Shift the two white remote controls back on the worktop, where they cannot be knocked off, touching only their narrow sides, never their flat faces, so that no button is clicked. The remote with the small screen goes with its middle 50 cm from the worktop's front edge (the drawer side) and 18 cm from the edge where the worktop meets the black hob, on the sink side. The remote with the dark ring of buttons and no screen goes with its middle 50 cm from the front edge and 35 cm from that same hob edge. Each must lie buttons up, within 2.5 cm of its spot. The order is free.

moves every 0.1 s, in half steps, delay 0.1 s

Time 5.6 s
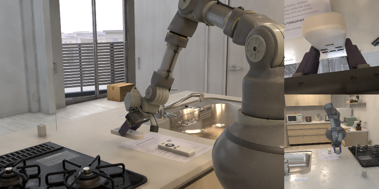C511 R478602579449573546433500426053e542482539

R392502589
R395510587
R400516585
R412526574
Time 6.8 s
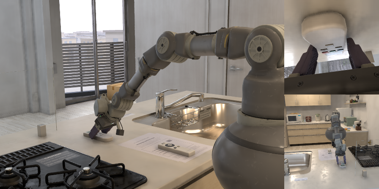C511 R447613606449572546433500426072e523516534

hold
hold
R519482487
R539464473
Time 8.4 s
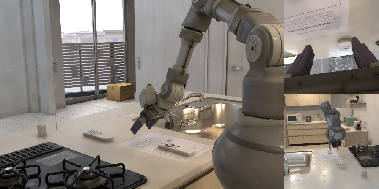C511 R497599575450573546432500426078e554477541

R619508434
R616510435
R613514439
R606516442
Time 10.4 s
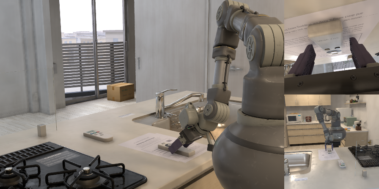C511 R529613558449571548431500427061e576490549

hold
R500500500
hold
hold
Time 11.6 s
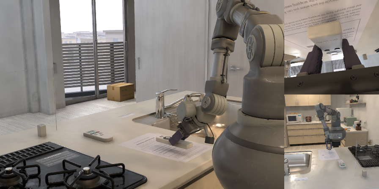C511 R527605560449571548431500427042e575483547

hold
hold
R483496526
R466494552
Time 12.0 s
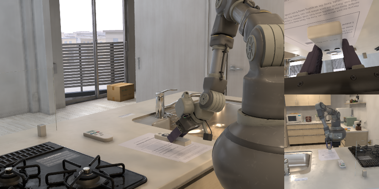C511 R526604561449571548431500427042e574480546

R444492585e480492496
R432490602e478498497
R425488612500498500500e475506500
R422490615e472514503
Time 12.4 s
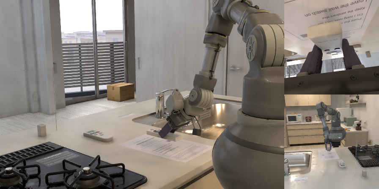C511 R517603575449571548431500427042e571480546

R423492618e475524506
R423494618502498501500
R423494618
R423496618
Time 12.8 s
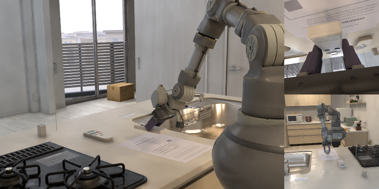C511 R504602595448572547432500426042e567483547

R422500615
R423504616
R422510613502498501500
R425516612
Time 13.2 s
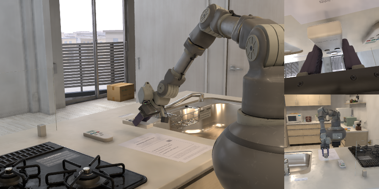C511 R491602616448572547433499426042e562495549

R435526599
R448534582
R467542554
R483544532
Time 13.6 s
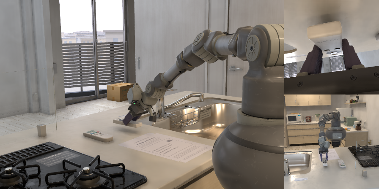C511 R480607632448572546434500425042e556516550

R496538513
R499528504502502501536
hold
hold
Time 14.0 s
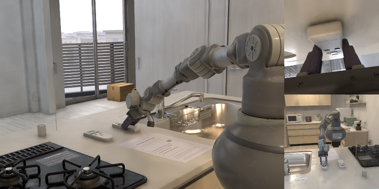C511 R479613635448571547433500426042e552530547

hold
R502502501
hold
hold
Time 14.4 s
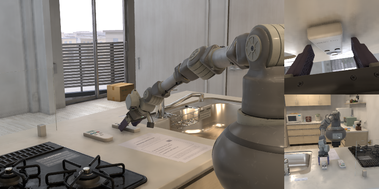C511 R479614635448571547433500426078e552530547

hold
hold
hold
R508480490
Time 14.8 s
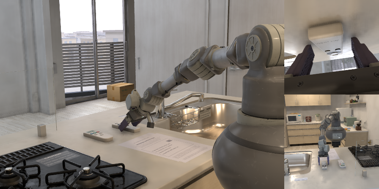C511 R479614635448571547433500426078e552531547

R519460481500500500516
R539436466
R555428455
R567424444497500497500
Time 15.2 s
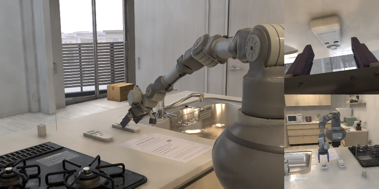C511 R482607631448571548433500426078e555520549

R571428439
R569436439495498496500
R563446443495498496500
R554458453
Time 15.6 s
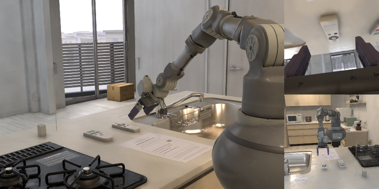C511 R493595621449572547433500426094e564496550

R539468465497500497500
R524482478
hold
hold
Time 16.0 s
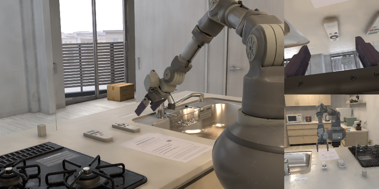C511 R500590616450573546433500426094e569485547

hold
hold
hold
hold
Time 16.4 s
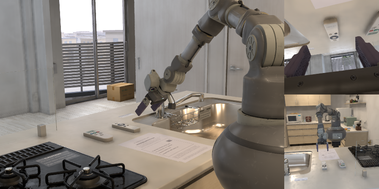C511 R500590616450574546433500426094e569485547

hold
hold
hold
hold
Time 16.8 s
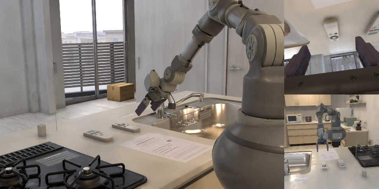C511 R500590616450574546433500426094e569485547

hold
hold
hold
hold
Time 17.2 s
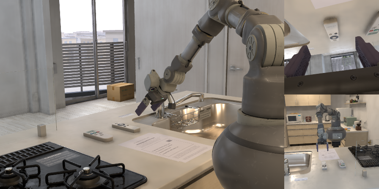C511 R500590616450574546433500426094e569485547

hold
hold
hold
hold
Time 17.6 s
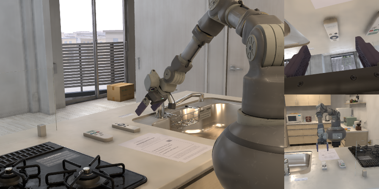C511 R500590616450574546433500426094e569485547

done
